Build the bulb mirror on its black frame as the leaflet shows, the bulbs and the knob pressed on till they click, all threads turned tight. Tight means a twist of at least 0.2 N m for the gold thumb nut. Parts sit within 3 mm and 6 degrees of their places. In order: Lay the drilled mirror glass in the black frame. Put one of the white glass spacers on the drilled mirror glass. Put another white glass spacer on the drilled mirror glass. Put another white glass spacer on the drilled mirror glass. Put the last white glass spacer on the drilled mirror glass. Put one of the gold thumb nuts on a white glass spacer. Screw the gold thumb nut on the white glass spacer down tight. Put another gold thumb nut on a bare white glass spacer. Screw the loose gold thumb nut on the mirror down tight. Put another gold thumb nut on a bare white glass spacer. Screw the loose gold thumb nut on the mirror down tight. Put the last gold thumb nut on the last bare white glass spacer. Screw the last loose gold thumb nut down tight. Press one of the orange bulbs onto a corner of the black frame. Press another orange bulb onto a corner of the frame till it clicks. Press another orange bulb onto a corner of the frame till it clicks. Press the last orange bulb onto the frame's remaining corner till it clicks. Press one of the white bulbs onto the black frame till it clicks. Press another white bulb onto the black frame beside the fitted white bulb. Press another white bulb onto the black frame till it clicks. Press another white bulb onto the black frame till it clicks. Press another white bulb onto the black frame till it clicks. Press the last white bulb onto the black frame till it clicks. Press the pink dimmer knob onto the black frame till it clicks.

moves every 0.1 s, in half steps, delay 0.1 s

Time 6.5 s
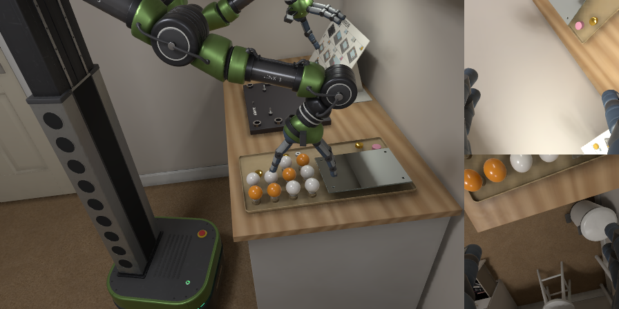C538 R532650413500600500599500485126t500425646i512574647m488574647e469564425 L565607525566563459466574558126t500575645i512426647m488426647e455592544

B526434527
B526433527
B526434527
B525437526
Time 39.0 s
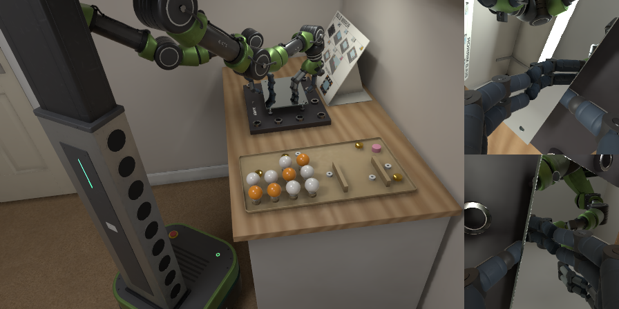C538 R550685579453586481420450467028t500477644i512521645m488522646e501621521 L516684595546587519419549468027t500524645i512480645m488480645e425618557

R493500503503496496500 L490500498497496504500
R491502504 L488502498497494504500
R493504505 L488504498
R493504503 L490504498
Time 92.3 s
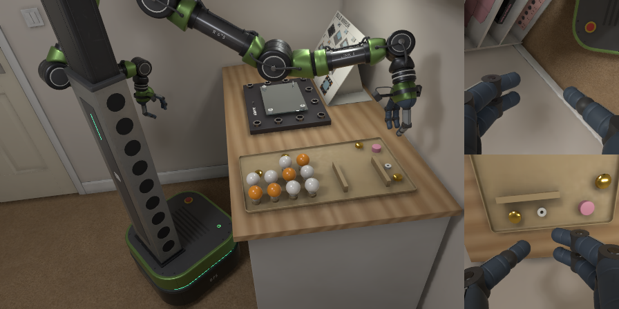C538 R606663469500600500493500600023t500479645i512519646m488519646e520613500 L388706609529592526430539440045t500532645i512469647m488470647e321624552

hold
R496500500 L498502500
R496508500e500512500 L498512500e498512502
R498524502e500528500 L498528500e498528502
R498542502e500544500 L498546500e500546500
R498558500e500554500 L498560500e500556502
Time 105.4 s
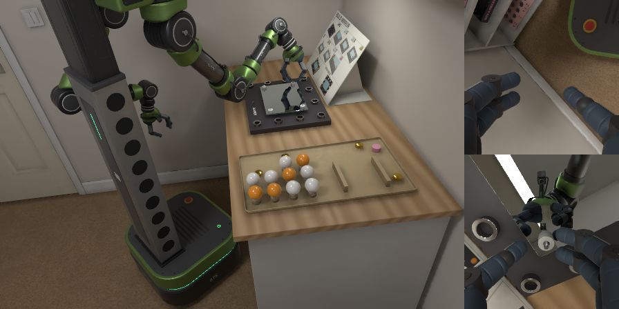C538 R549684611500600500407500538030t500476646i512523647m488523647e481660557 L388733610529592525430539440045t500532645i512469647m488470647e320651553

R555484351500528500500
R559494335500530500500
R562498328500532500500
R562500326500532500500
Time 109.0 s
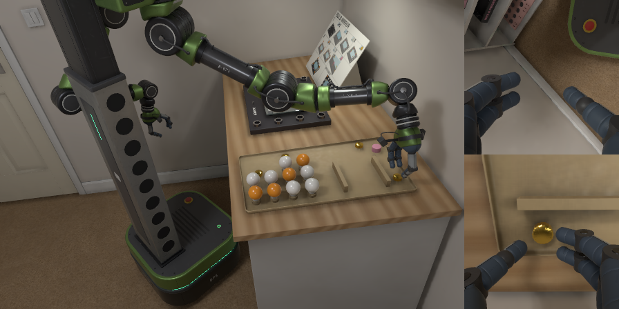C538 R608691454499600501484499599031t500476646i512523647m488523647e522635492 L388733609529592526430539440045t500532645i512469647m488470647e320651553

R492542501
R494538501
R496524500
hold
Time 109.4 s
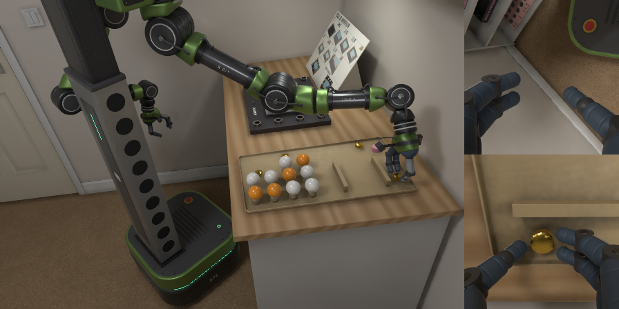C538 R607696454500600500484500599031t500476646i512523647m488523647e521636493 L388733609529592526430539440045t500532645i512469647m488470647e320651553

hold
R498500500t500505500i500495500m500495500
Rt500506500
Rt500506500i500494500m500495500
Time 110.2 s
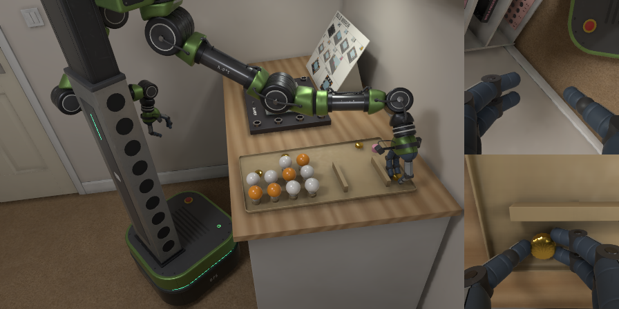C538 R607698454500600500484500599020t500481646i512517648m488519647e521636493 L388733609529592526430539440045t500532645i512469647m488470647e320651553

R498498500t500512495i500494497m500492497
Rt500513495i500492497m500491497
Rt500511496
Ri500491497m500490497
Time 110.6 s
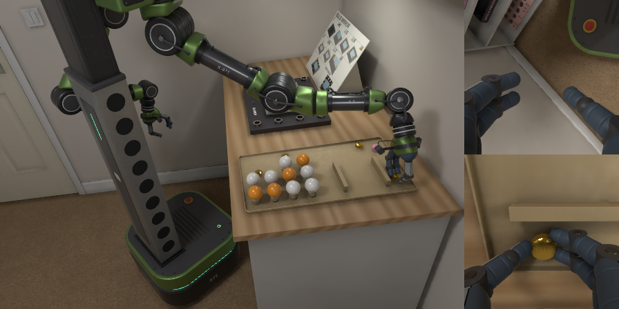C538 R607699454500600500484500599018t500483645i512517647m488519647e521636493 L388733609529592526430539440045t500532645i512469647m488470647e320651553

hold
hold
R498494500 L498496500
R498484500e502486500 L498488500e498488502
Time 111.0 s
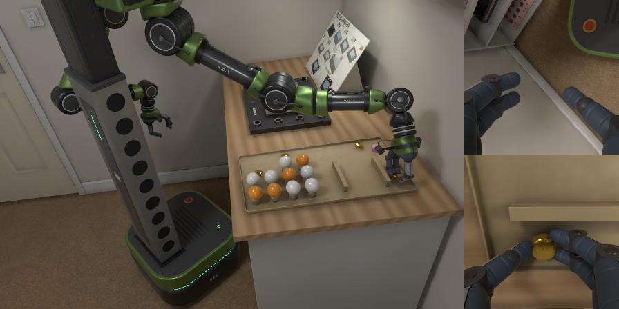C538 R607698454500600500484500599018t500483645i512517647m488518647e521636493 L388733609529592526430539440045t500532645i512469647m488470647e320651553

R498470500e502472500 L498474500e498474502
R498454500e502456500 L498458500e500458502
R496442500e500448500 L498444500e498448500
R496432500e500444500 L498434500e498442500
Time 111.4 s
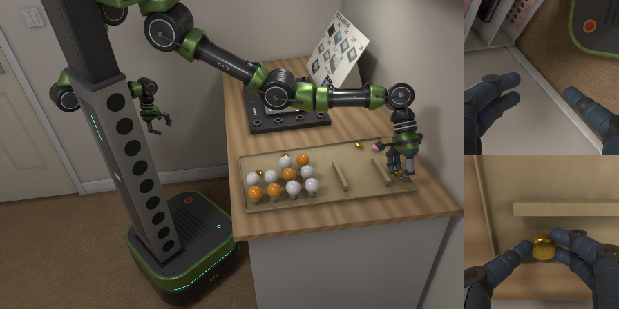C538 R607693454500600500484500599018t500483645i512517647m488518647e521631493 L388728609529592525430539440045t500532645i512469647m488470647e320646553

R496430500e500442500 L498432500e498440500
R498432500e502440500 L498436500e498440500
R498436500e502438500 L496440500e498442500
R498438500e502440500 L496442500e498442500
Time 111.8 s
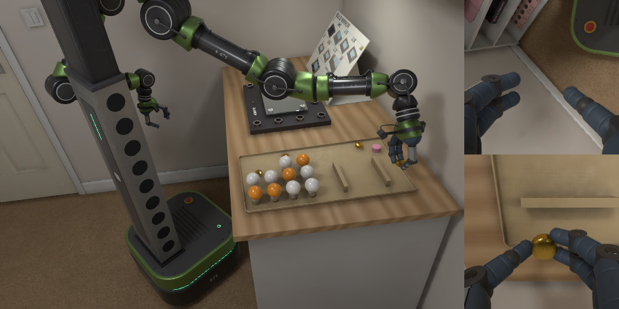C538 R607682454500600500484500599018t500483645i512517647m488518647e521622493 L388717609530592525430539440045t500532645i512469647m488470647e320636552

R498442500e502440500 L496446500e498444502
R496442500e502442500 L498446500e498444502
R496442500e502440500 L498446502e498444502
R496440500e502440500 L498442502e498442502
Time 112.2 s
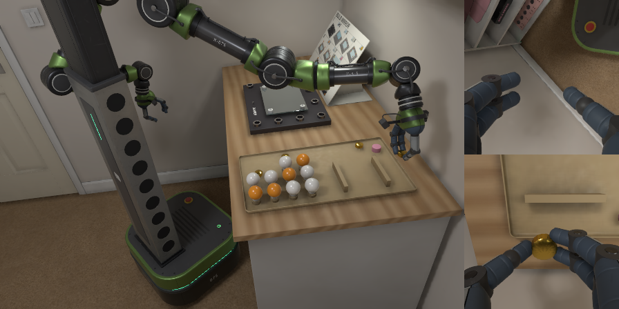C538 R607674454500600500484500599018t500483645i512517647m488518647e521613493 L388709609529592525430539440045t500532645i512469647m488470647e320628552

R498440500e502438500 L498442502e498442502
R498440500e502440500 L498442500e498442502
R498440500e502440500 L498442500e498442502
R498442500e502440500 L498446500e498442502
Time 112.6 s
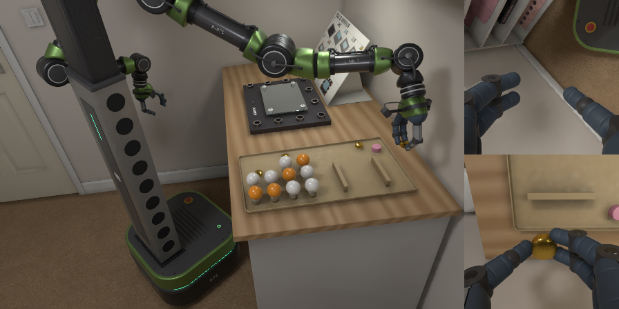C538 R607666454500600500484500599018t500483645i512517647m488518647e521606493 L388701609529592526430539440045t500532645i512469647m488470647e320621552

R496452500e502438500 L496454500e500444504
R496466500e502454500 L496468500e500460502
hold
hold
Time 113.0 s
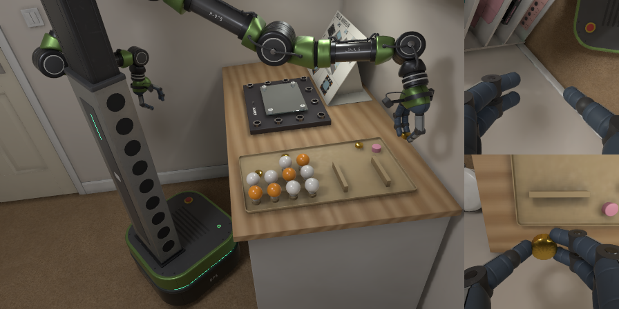C538 R607659454500600500484500599018t500483645i512517647m488518647e521596493 L388694609529592525430539440045t500532645i512469647m488470647e320611553

hold
hold
hold
R493482511500498500500
R489472525500494500500
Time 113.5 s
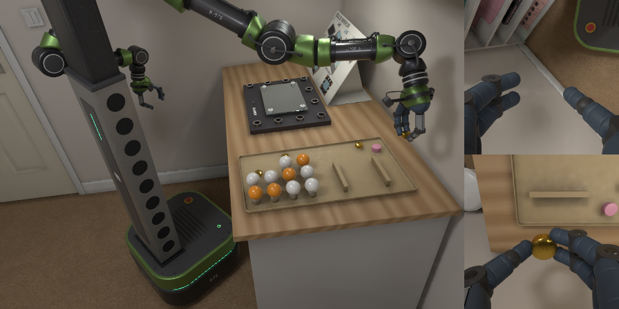C538 R607659454500600500484500599018t500483645i512517647m488518647e521596493 L388693609529592525430539440045t500532645i512469647m488470647e320611552

R476470559500484500500
R462480595500474500500t500509497m500490496 L498500502
R450488632500462500500
R440494655500456500500
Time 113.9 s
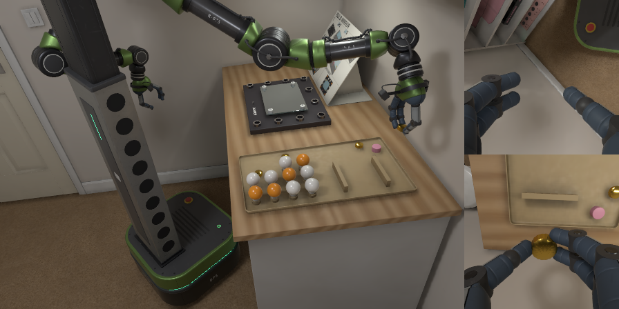C538 R605655461500600500478500598017t500483645i512517647m488518647e516604497 L388693609529592526430539440045t500532645i512469647m488470647e320611552

R435496668500452500500
R432498672500452502500
R432498674500452502500
R430498674500452502500
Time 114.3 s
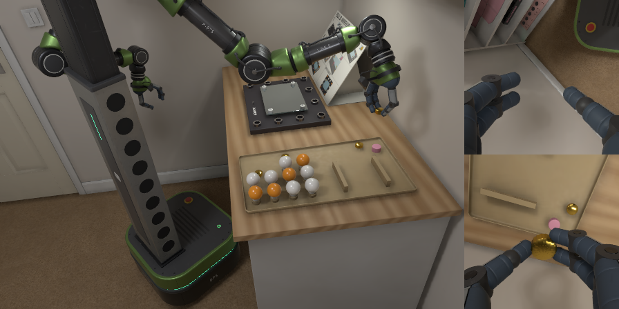C538 R596655486500600499455501589017t500483645i512517646m488518646e504618508 L388693609529592526430539440045t500532645i512469647m488470647e320611553

R432498674502450500500
R432498674502450500500
R432498674502450502500
R432498674500452502500
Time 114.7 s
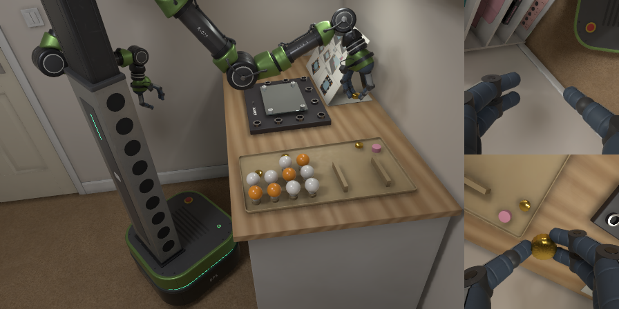C538 R584655517501600499431501572017t500483645i512517646m488518646e490627520 L388693609529592526430539440045t500532645i512469647m488470647e320611553

R432498672500452502500
R432500672502452500500
R432500672502450500500
R432500674502450500500
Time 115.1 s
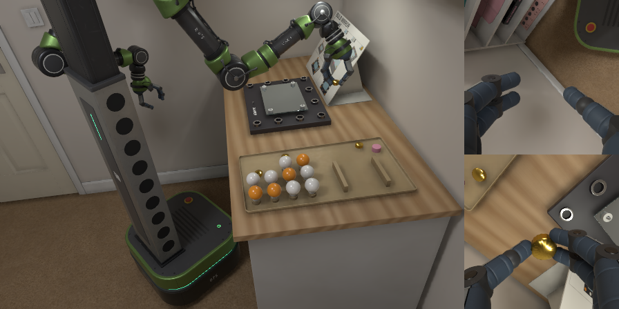C538 R575655540500600499416501554017t500483645i512517646m488518646e484630526 L388693610529592526430539440045t500532645i512469647m488470647e320611553

R434498674502450502500
R434498672500452502500
R434498672500452502500
R432500672502452500500
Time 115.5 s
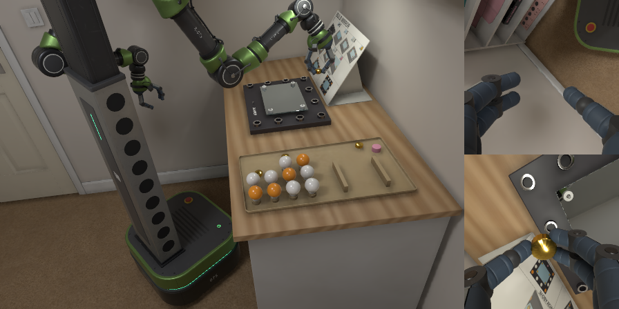C538 R564655571500600499404500527017t500483645i512517646m488518646e478630535 L388693610529592526430539440045t500532645i512469647m488470647e320611553

R434502670502452500500
R435506666502454500500
R440520653502456500500
R446536635502462502500
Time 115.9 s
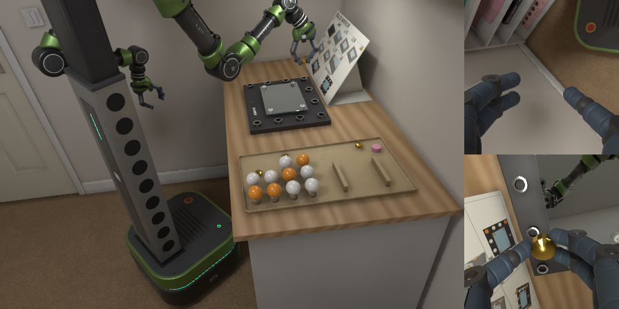C538 R554656598500600499400500501017t500483645i512517646m488518646e477628544 L388693610529592525430539440045t500532645i512469647m488470647e320611553

R460560599502472500500
R474578561502482500500
R487592530502490500500
R493596511
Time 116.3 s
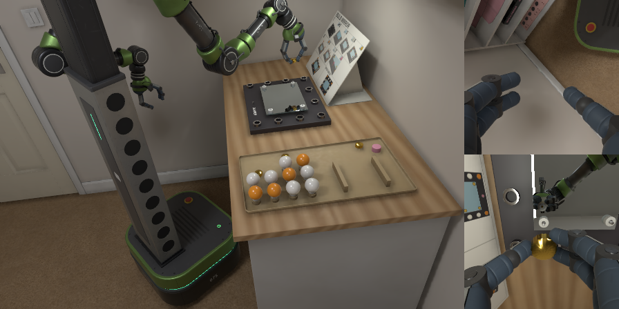C538 R548663613500600499401500487017t500483645i512517646m488518646e475627548 L388693610529592525430539440045t500532645i512469647m488470647e320611553

R496592502
R498582498
R498558498
hold
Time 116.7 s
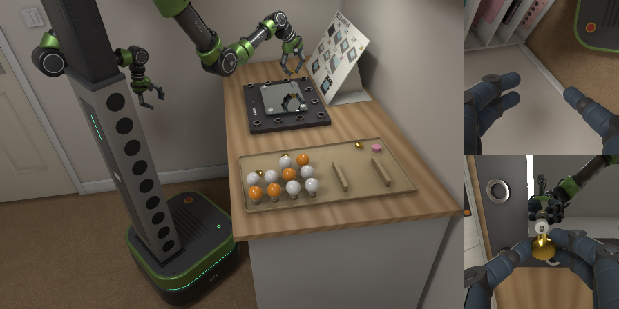C538 R548679615500600499401500485017t500483645i512517646m488518646e474628547 L388693610529592525430539440045t500532645i512469647m488470647e320611553

hold
hold
hold
hold
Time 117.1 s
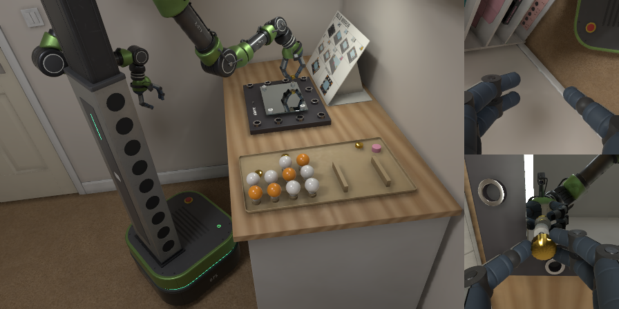C538 R548682615500600500401500485017t500483645i512517646m488518646e474628547 L388693610529592525430539440045t500532645i512469647m488470647e320611553

hold
R500498498
hold
R500498496
hold
hold
R500498498
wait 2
R500500498
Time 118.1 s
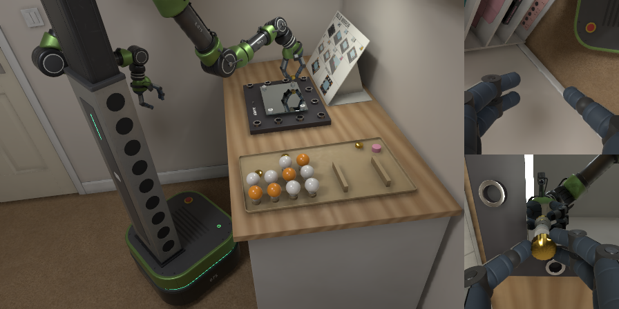C538 R548682614500600500401500485017t500483645i512517646m488518646e474628547 L388693610529592525430539440045t500532645i512469647m488470647e320611553

R500506498
R502510498
R502512500
R502512500
R500514498
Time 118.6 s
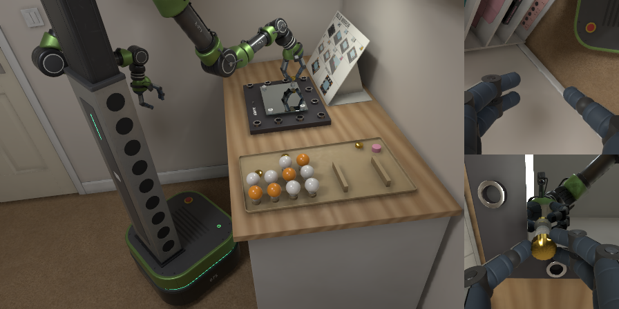C538 R548684614500600500401500485017t500483645i512517646m488518646e474628547 L388693610529592525430539440045t500532645i512469647m488470647e320611553

R498514498
R498510498
hold
hold
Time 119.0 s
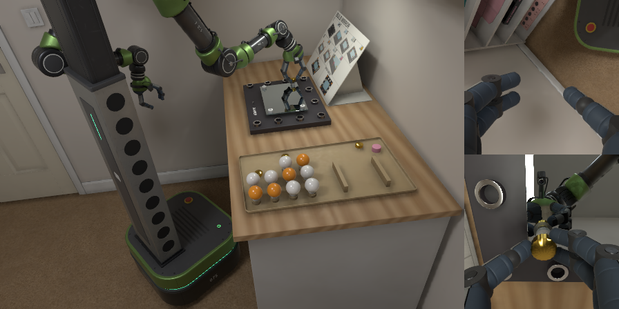C538 R548686614500600500401500485017t500483645i512516646m488518646e474628547 L388693610529592525430539440045t500532645i512469647m488470647e320611553

hold
R500500498500538500500
R500500498500578500500t500506498i500494497m500494498
R500500498500610500500
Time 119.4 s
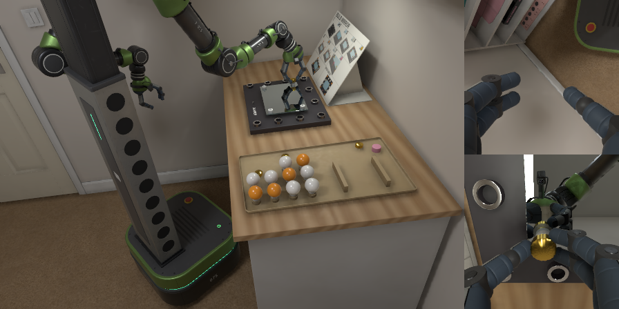C538 R548686614500600500401500488017t500482645i512516646m488517646e474627547 L388693610529592525430539440045t500532645i512469647m488470647e320611553

R500500498500616498500t500505499i500496499m500495499
R500498498500588498500t500502500i500499500m500498500
Rt500499500i500501501m500501500
R500498498498522498500t500498500i500502500m500502500
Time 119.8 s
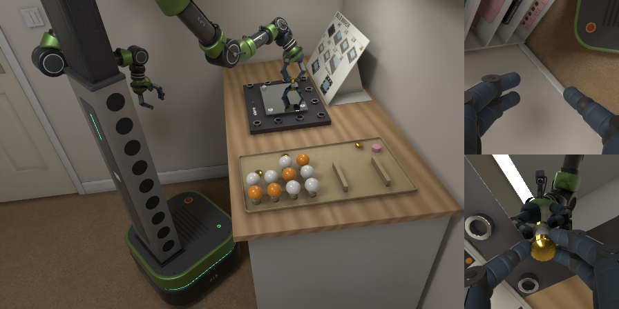C538 R548686614499600501412499547018t500482646i512516646m488518646e479621556 L388693610529592525430539440045t500532645i512469647m488470647e320611553

Rt500497500i500503500m500503500
Rt500496500i500504500m500504500
Rt500488500i500514500m500513500
Rt500486500i500515500m500514500
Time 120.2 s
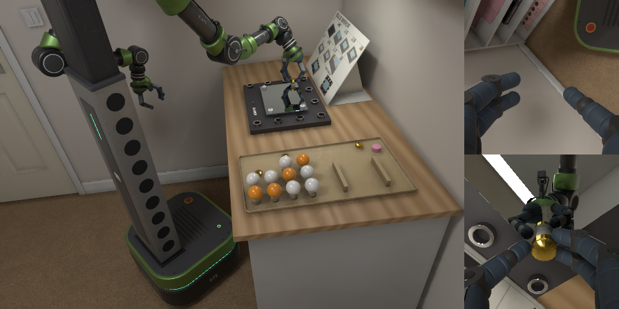C538 R548686614500600500414500552024t500479646i512519646m488521646e479621556 L388693610529592525430539440045t500532645i512469647m488470647e320611553

Rt500489500i500512500m500510500
hold
Ri500502500
hold
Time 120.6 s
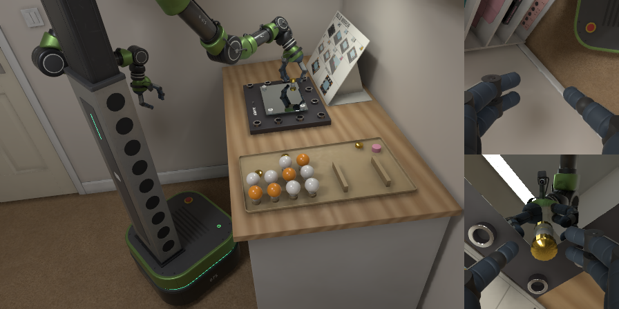C538 R548686614500600500414500552051t500466646i512533646m488533646e479621557 L388693610529592525430539440045t500532645i512469647m488470647e320611553

R496498500
R487496505
R475494513
R477494512
hold
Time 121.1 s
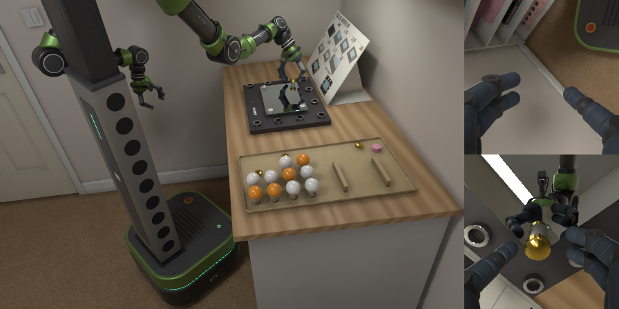C538 R546686616500600500414500552051t500466646i512534646m488533646e478621557 L388693610529592525430539440045t500532645i512469647m488470647e320611553

R492496501
hold
R498498498
hold
R496498496
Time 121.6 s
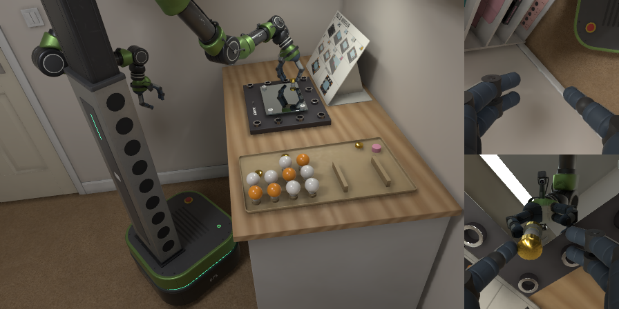C538 R545685616500600500414500552051t500465646i512534646m488533646e478621557 L388693610529592525430539440045t500532645i512469647m488470647e320611553

R478498486
R459498476
R445500490
R441498512t500502499
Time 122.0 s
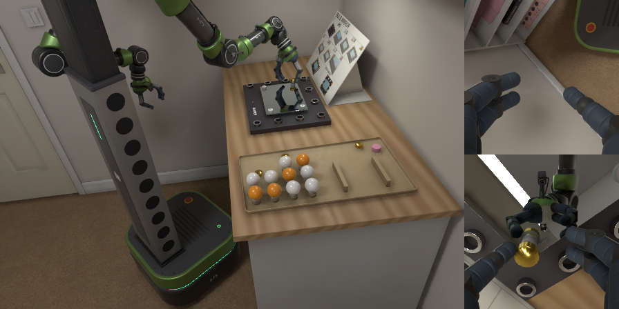C538 R541685614500600500414500552052t500464646i512534646m488533646e474624554 L388693610529592525430539440045t500532645i512469647m488470647e320611553

R456498541
R478498557
R510498559
R539498548
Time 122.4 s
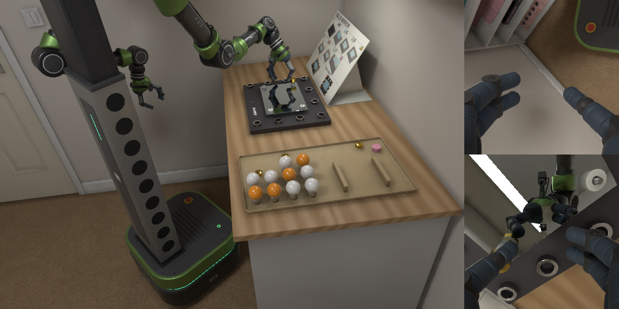C538 R535685619500600499415500552049t500467645i512534646m488533646e473624556 L388693609530592526430539440045t500532645i512469647m488470647e320611553

R556500520
R559500490t500498501
R544498459t500496501
R524498439t500494501
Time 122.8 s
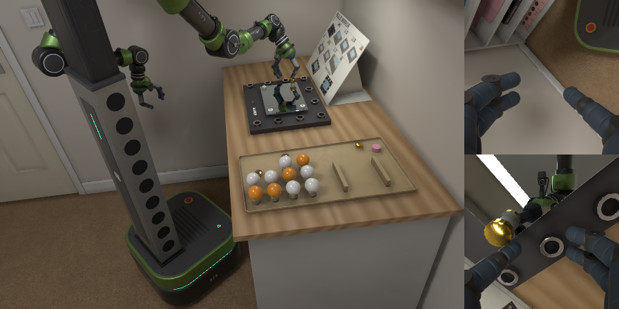C538 R543685624500600500414500551046t500470644i512534646m488533646e478618562 L388694610529592525430539440045t500532645i512469647m488470647e320611553

R491500437t500493501
R462502442t500495501
R443500474
R440498504t500502500
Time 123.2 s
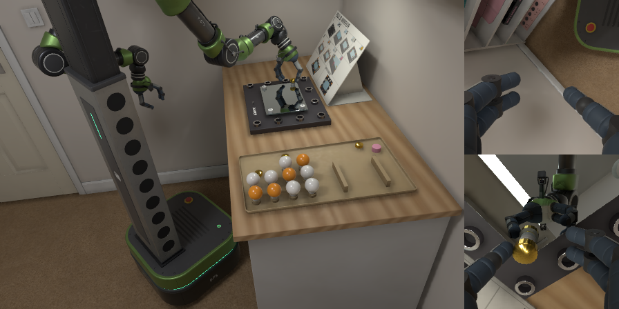C538 R542685615500600500414500551056t500461646i512534646m488533646e476623556 L388693609529592525430539440045t500532645i512469647m488470647e320611553

R458498537t500504500
R478500555
R510498557t500506499
R540498552t500504499
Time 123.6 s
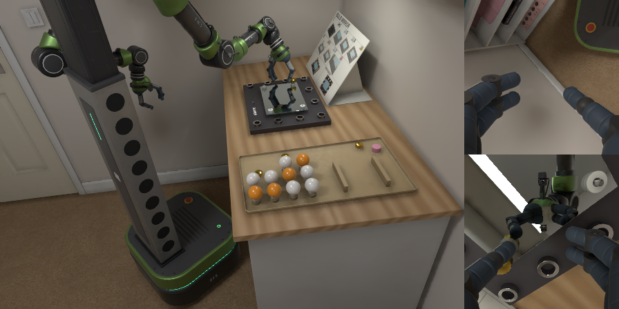C538 R535686619500600499415500552051t500465646i512534646m488533646e473624556 L388693609530592526430539440045t500532645i512469647m488470647e320611553

R557498522
R559500490
R544498459502500500500t500497500
R524498441t500495501
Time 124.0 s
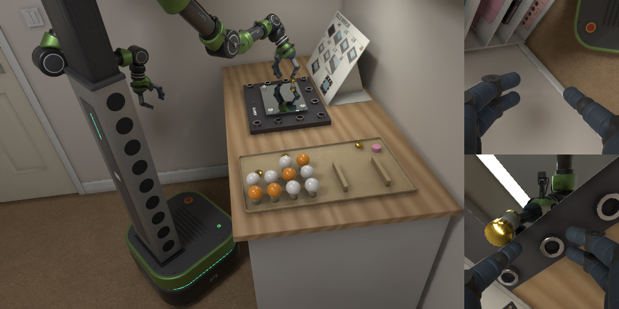C538 R543685624500600500414500552046t500471644i512534646m488533646e478618562 L388694610529592525430539440045t500532645i512469647m488470647e320611553

R491500437t500493501
R461502440t500494501
R441502470
R438500505
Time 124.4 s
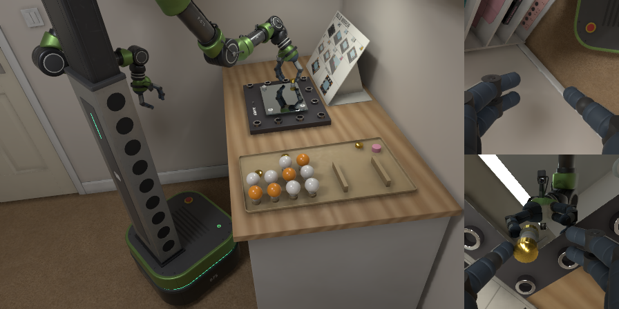C538 R542685615500600500414500552055t500462646i512534646m488533646e476623556 L388693610529592525430539440045t500532645i512469647m488470647e320611553

R456498537t500503500
R478500555t500504500
R510498557t500505500
R538498550t500503500
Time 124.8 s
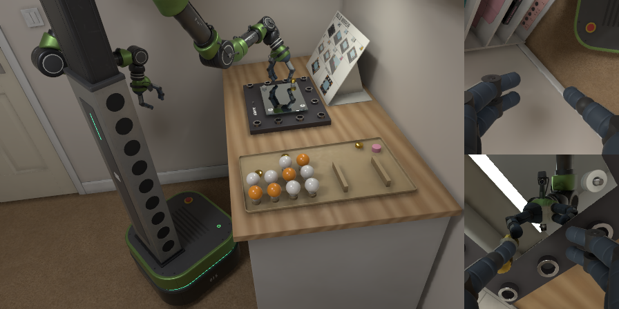C538 R535685619500600500415500553051t500465646i512534646m488533646e473624556 L388693609530592526430539440045t500532645i512469647m488470647e320611553

R557498522
R559500490
R546498461t500497500
R524498441t500495501
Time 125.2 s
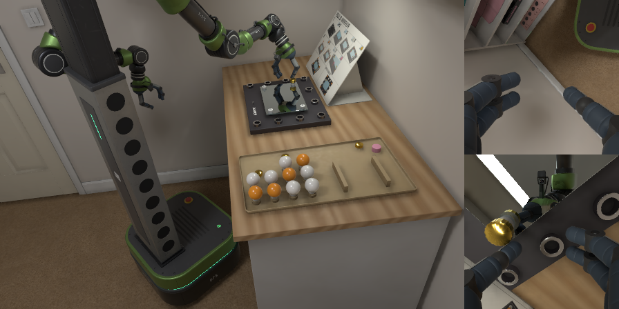C538 R543685623500600500414500552046t500471645i512534646m488533646e479618562 L388694610529592525430539440045t500532645i512469647m488470647e320611553

R491500437t500493501
R461502440t500494501
R441502470t500499500
R438500505
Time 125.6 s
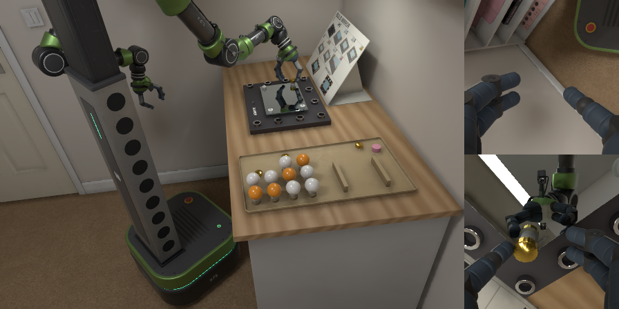C538 R541685614500600500414500552055t500461646i512534646m488533646e474624554 L388693609529592526430539440045t500532645i512469647m488470647e320611553

R456500537t500503499
R478500555t500505499
R510498557t500505499
R540496550t500504500
